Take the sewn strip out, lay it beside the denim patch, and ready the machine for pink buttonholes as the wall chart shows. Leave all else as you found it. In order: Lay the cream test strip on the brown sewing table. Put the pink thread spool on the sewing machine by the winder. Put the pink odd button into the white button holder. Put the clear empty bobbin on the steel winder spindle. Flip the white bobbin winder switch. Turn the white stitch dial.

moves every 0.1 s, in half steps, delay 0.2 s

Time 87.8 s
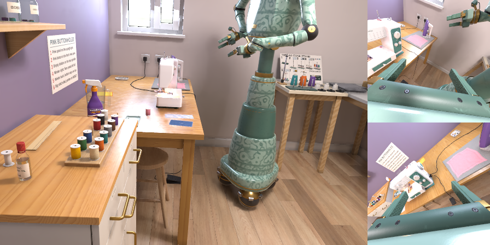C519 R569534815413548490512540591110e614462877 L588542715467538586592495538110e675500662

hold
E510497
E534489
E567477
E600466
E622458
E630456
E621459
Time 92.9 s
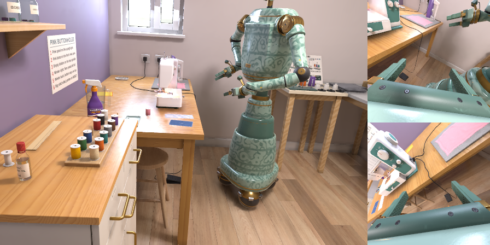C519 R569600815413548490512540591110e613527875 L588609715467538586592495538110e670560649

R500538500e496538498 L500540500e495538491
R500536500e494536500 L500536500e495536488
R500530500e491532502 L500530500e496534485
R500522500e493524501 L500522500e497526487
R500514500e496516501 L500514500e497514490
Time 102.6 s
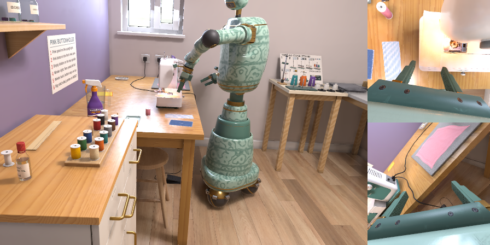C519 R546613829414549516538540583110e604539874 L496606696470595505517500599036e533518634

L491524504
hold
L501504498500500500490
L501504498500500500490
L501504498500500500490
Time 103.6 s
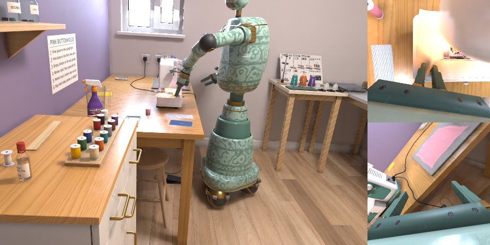C519 R546613829414548516538540583110e604539874 L493611698469595506518500598008e531521637

L501504498500500500500
hold
hold
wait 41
L516486494
L530468490
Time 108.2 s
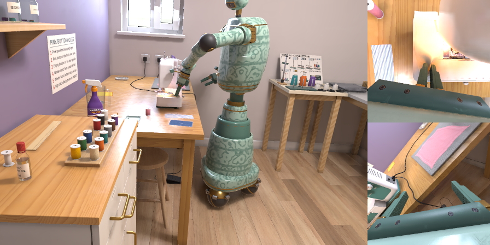C519 R546613829414548516538540583110e604539874 L493611698469595506517500598008e531521637

L534452488
L529444485
L520432480
L513426473
L507428462500498500500e537452464
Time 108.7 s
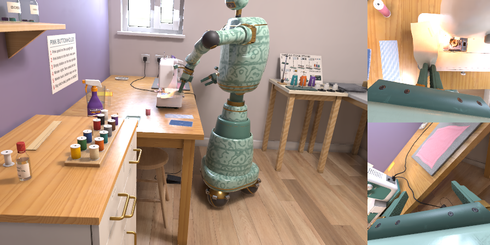C519 R546613829414548516538540583110e604539874 L500601695469595506517500598007e536514630

L503438454e544458461
L495454440e552472459
L488472426e559482455
L480488412499498502500e563490457
L477498402
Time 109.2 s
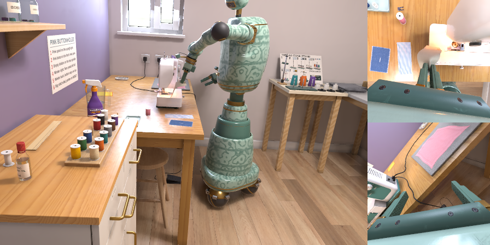C519 R546613829414548516538540583110e604539874 L501585683469595506516500599007e549505619

L477504398
L479508399
L480510397
L482510398
L484514398502498501500
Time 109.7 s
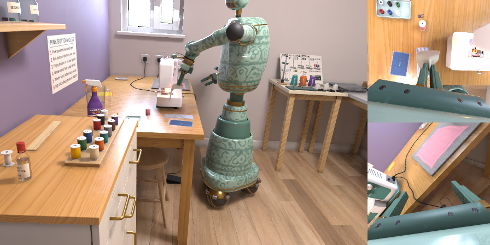C519 R546613829414548516538540583110e604539874 L495585657468595505516500599007e565506611

L486516399
L489516398499498502500
L489518398
L489518398
L488518400
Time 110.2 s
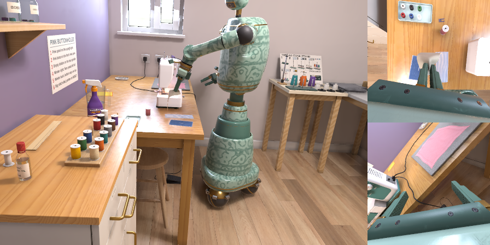C519 R546613828414548516538540583110e604539874 L491590630467594505514500599007e573509608

L489518398501498503500
L491518406
L494510439
hold
hold
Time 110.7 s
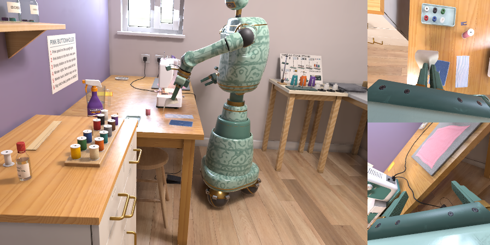C519 R546613828414548516538540583110e604539874 L489594604466594505513500599007e572512608

hold
hold
hold
hold
hold
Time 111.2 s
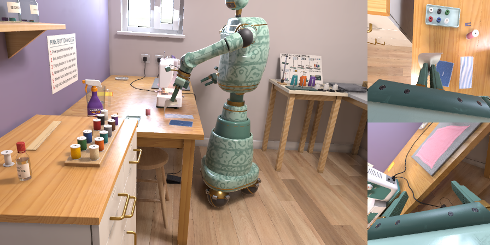C519 R546613828414548516538540583110e604539874 L489595603466594505513500599007e572511608

hold
hold
hold
hold
hold
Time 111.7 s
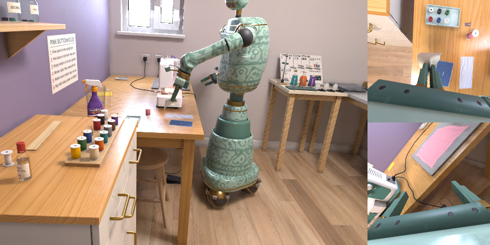C519 R546613828414548516538540583110e604539874 L489594603466594505513500599007e572511608

hold
hold
hold
hold
hold
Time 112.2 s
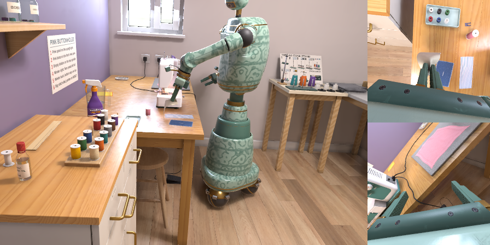C519 R546613828414548516538540583110e604539874 L489594603466594505513500599007e572511608

hold
hold
hold
L514534500
L529570499
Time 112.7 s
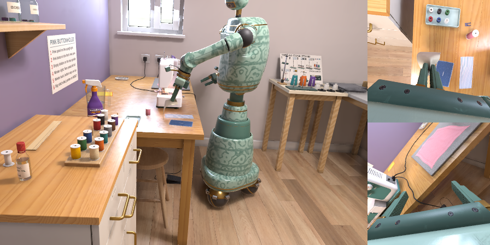C519 R546613828414548516538540583110e604539874 L489594603466594505513500599007e572511608

L538584500
L540578500
L545570500
L549566501
L554562501
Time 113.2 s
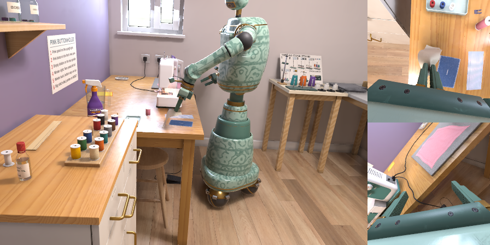C519 R546613828414549516538540583110e604539874 L497612603466594504513500599007e573517608

L554558501
L549548501e507506500
L547540501
L542530501
L539526501500500500531
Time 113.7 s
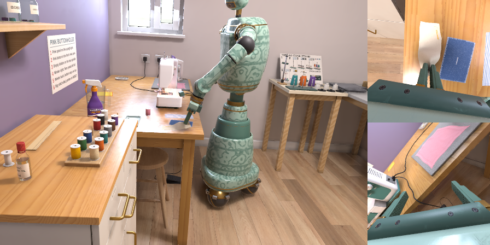C519 R546613828414548516538540583110e604539874 L510627604466594504513500599007e575520608

L523514501
hold
hold
hold
hold
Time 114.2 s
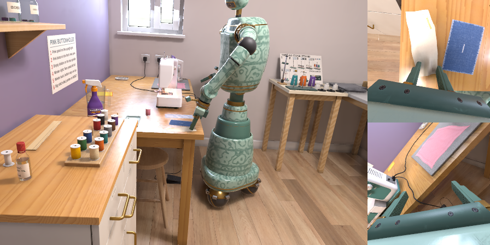C519 R546613829414548516538540583110e604539874 L516631604466594504513500599038e577521608

L500466500
L498432503
L484424514
L467436529
L443450549
L424462563
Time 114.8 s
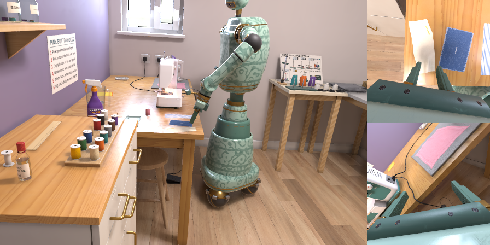C519 R547613829414548517538540583110e604539874 L514619606465594504513500599038e584516606

L416470572500502500500
L416474572500502500503
L416482572
L416488572500500500504
L416498572
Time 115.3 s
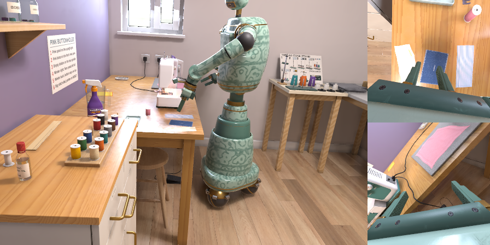C519 R546613828414548517538540583110e604539874 L494610622466594505514500599041e568516610

L415504574500500500505
L416514572
L416518572499500502506
L418520573
L423518569
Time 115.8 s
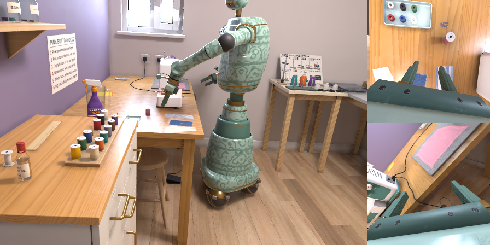C519 R546613828414549517538540583110e604539874 L471612641467594505514500599057e545521622

L451512544
hold
L499500497
hold
L497506501
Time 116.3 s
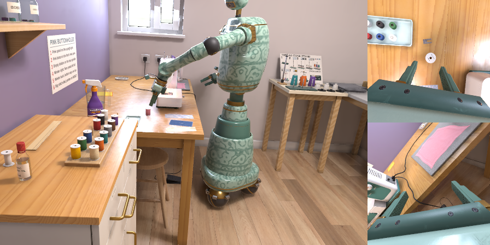C519 R546613829414549516538540583110e604539874 L458615653466594505514500599056e536525632

L481534507500502500500
L467562510
L469568508
L475554506
L487530501
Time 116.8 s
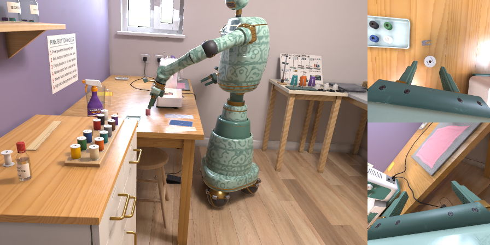C519 R546613829414549516538540583110e604539874 L454624654466594505515500599056e531534642

L496510500
hold
L500500500500500500495
hold
L500498500500500500495
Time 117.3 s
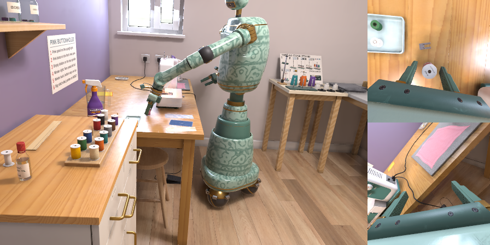C519 R546613828414548516538540583110e604539874 L451629654466594505515500599056e530538646

hold
L501498498500500500495
hold
L500500500500500500495
hold
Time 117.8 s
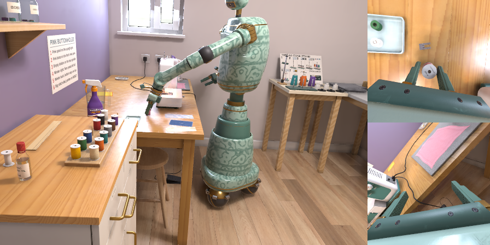C519 R546613829414548516538540583110e604539874 L452629654466594505515500599041e530538646

L500500500500500500495
hold
L502500501500500500495
hold
L500500500500500500495
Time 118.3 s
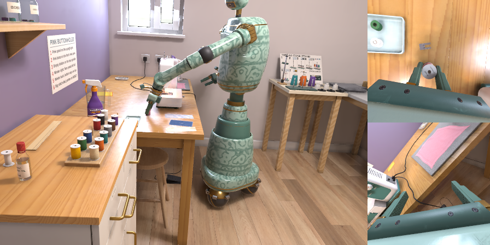C519 R546613829414548516538540583110e604539874 L451629654466594505515500599031e530538646

hold
hold
L506456499
L513412499
L519390500
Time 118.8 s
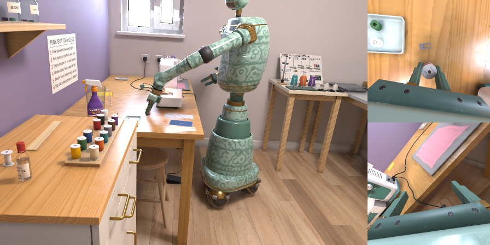C519 R546613829414548516538540583110e604539874 L452629654467594505515500599030e531536644

L521394504
L521396511
L525398516
L530398524500500500500
L533402530
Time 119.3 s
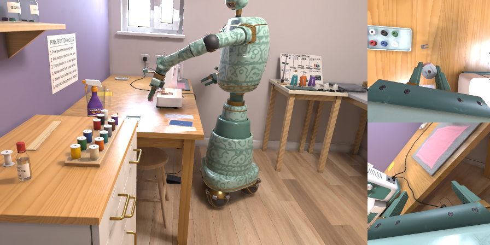C519 R546613829414548516538540583110e604539874 L456602656466594505515500599030e536516630

L535404534
L536406537
L537406538e515442491
L536408540e516442494
L537410542e512450496
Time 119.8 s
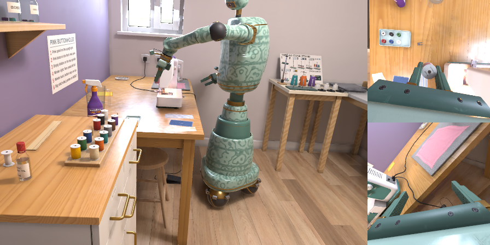C519 R546613828414548516538540583110e604539874 L465577664465594505515500599030e542502624

L539416546e508460503
L541424552
L542430557
L546438562
L547446568
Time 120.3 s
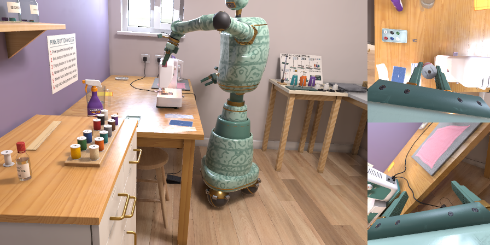C519 R546613828414548516538540583110e604539874 L474555676465594505515500599030e545491624

L547454575498502499500
L547462582
L549472588500504500500
L551478592
L553478593e468468553
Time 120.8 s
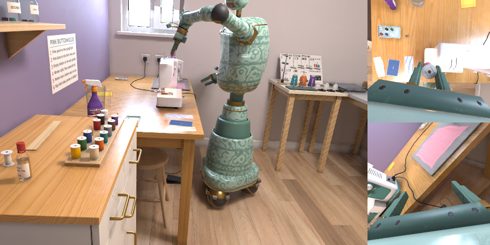C519 R546613829414548517538540583110e604539874 L486543696466594505516501599030e540483632

L550480586501502498500e471468557
L531486555
L512496519
hold
hold
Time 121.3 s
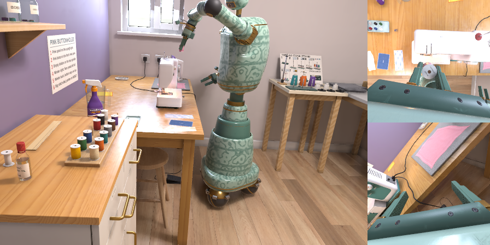C519 R546613829414548516538540583110e604539874 L497538715466594505518501598030e534477643

B501500499
B503501492
B507502478
B512504462
B516505449
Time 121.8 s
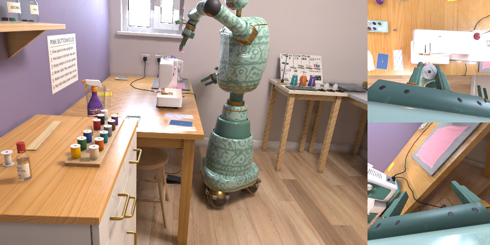C519 R547613829414548518540540583110e606539873 L496538716466594507520500598030e530477644

B520506438
B522506430
B523506427
B524506426
B522506431
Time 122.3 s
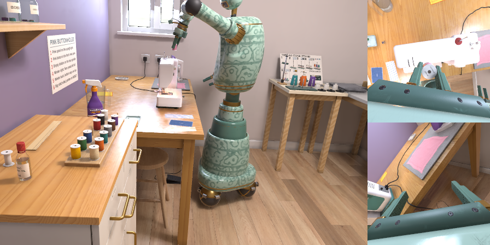C519 R556613836420548535556540573110e624539866 L482539736469594513540500592030e499477659

B519506440
B516505451
L504498499 B511503464
B506502481
hold
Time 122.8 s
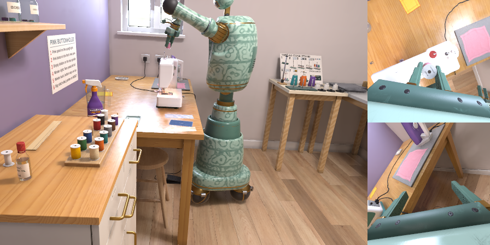C519 R567613840430548552571540559110e639539856 L473539759472594520559500581030e475477679

hold
hold
hold
hold
hold
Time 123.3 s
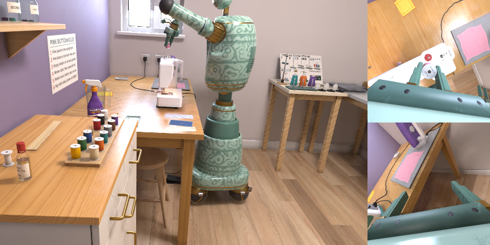C519 R568613841431548553572540557110e640539855 L473539761473594521560500580030e474477680

L483510512491500489500
L467520525484500478500
L465524527481500474500
L476520518480500476495
L489514507487500485500
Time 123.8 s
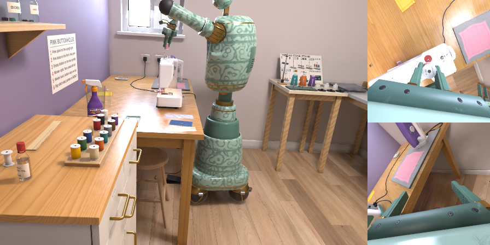C519 R568613841431548553572540557110e640539855 L468541764483598513560500580028e472479687

L500510502
L504508496
L507506495
L509506493
L509502493502500502500
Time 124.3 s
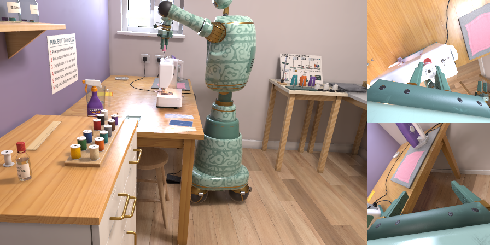C519 R568613841431548553572540557110e640539855 L466545766492599506560500580028e471481691

L509502491507500509500
L511502491514500518500
L509502491518500524500
L509504493518500522500
L504510496509500513500
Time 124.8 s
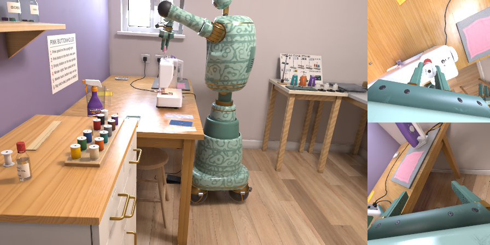C519 R568613841431549553572540557110e640539855 L467545765480597515560500580028e472481685

L502516498502500502500
hold
hold
L502500498
hold
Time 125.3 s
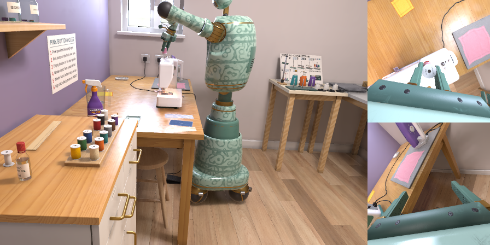C519 R568613841431549553572540557110e640539855 L467548765473594521560500580028e471482684

L502504498
L500532500
L500556500
L500552500
L500528500
L500508500
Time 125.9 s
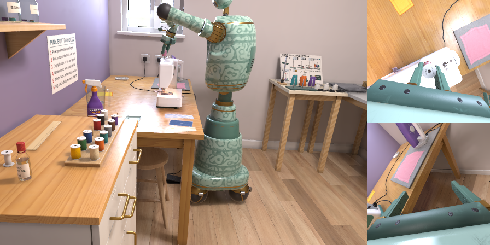C519 R568613841431549553572540557110e640539855 L467555765473594520560500580028e469487685

hold
hold
L500504500500500500520
hold
hold
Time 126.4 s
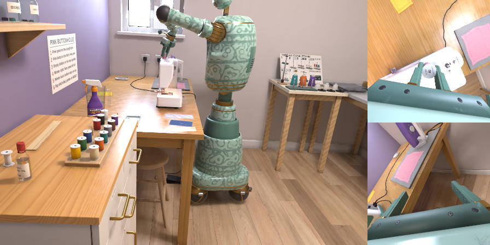C519 R568613841431548553572540557110e640539855 L467557765473594521560500580040e469487685

hold
L500492500
L498462498
L493434493498498498497
L485436484496490496500
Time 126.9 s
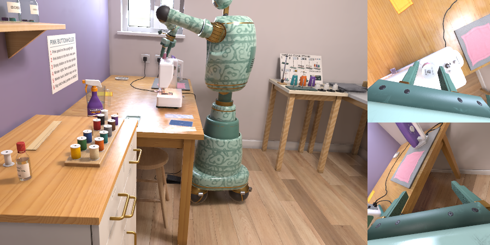C519 R568613841431549553572540557110e640539855 L467554765473594521560500580048e470486684

L476458476497482492496
L465486466495474487500
L458502462493468487495
L458512460493464485500
L460516462493464485496
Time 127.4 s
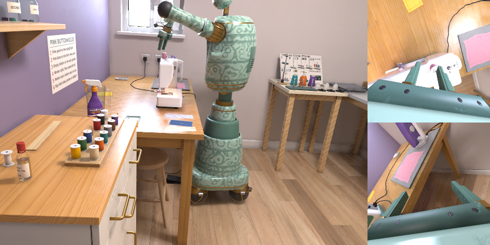C519 R568613841431548553572540557110e640539855 L460546758477597513545499589036e472482680

L463524464494466483500
L467532465494466481497
L471544467496468481500e494520495
L477554472496468480497e492528499
L486570477496470478500
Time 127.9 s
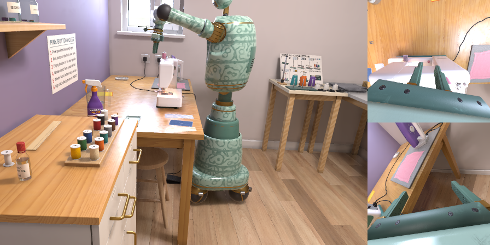C519 R568613841431548553572540557110e640539855 L450553749491600503515498599029e470487677

L492582481498472476500
L498594484501472474500
L505598486501474472497
L515598493503478470500
L520592502505480468500
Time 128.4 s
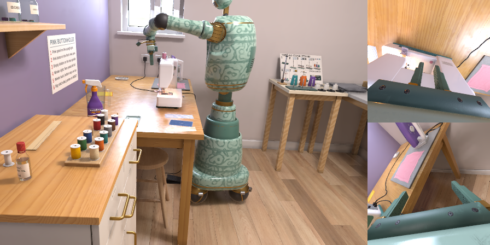C519 R568613841431549553572540557110e640539855 L449576743514599502489500599023e467502678

L527588507507484467500
L535586512507486467500
L541582514508488465500
L539576516507488467500
L525548511506492479500
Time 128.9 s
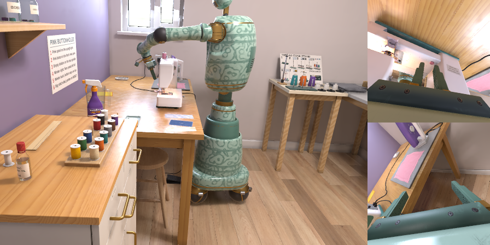C519 R568613841431549553572540557110e640539855 L456599745543590511474500597023e467521683

L510516503
hold
hold
L500500500
hold
